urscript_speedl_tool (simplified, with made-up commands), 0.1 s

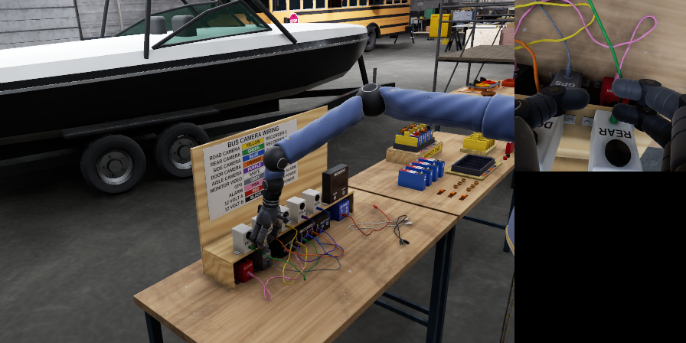R -9 847 1472, -14 99 10, -60 0 -80, 24, tips 0 -23 159, 15 22 160, -15 25 160. Base. Camera 1012, -2 35 94, 100 5 0

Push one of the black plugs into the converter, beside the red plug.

speedl(in_tool([0.162, -0.179, -0.027, -0.23, 0.05, -0.62]), a=5)
rq_move(217)
set_thumb([0.000, 0.000, 0.000])
set_index([0.000, 0.000, 0.000])
set_middle([0.000, 0.000, 0.000])
set_base([0.000, 0.000, 0.00])
